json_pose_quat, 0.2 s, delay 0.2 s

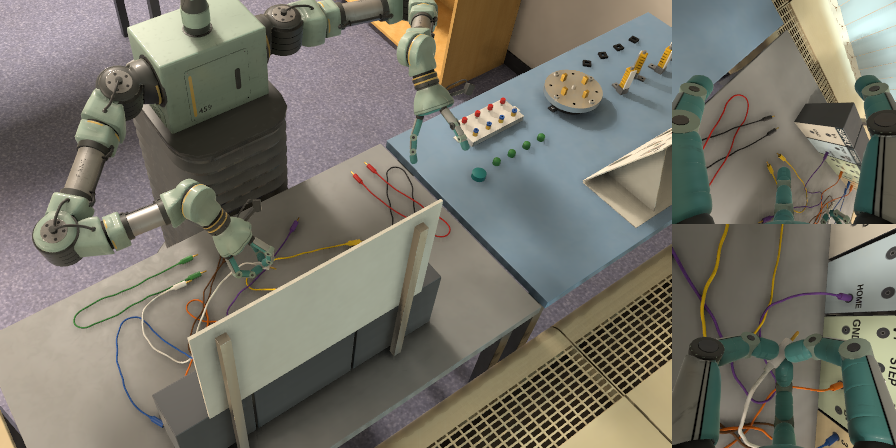R 476 -109 957, 49 41 -77, 85 -42 31, 9, tips 0 -14 132, 9 5 131, -12 7 132. L 509 380 1099, 73 -9 -67, 67 -6 74, 142, tips 0 82 147, 71 -41 147, -71 -41 147. Base. Camera 1300 -538 2317, -49 37 -79, 57 82 3
{"right": {"position": [0.476, -0.109, 0.957], "rotation": [0.031, -0.773, -0.537, -0.337], "gripper": 0.009, "thumb": [0.000, -0.014, 0.132], "index": [0.009, 0.005, 0.131], "middle": [-0.012, 0.007, 0.132]}, "left": {"position": [0.509, 0.380, 1.099], "rotation": [0.304, 0.680, 0.613, 0.266], "gripper": 0.142, "thumb": [0.000, 0.082, 0.147], "index": [0.071, -0.041, 0.147], "middle": [-0.071, -0.041, 0.147]}, "base": [0.000, 0.000, 0.000]}

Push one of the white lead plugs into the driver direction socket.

{"right": {"position": [0.533, -0.140, 0.955], "rotation": [-0.028, -0.845, -0.401, -0.352], "gripper": 0.000, "thumb": [0.000, -0.007, 0.126], "index": [0.010, 0.005, 0.132], "middle": [-0.005, -0.002, 0.124]}, "left": {"position": [0.509, 0.381, 1.099]}}
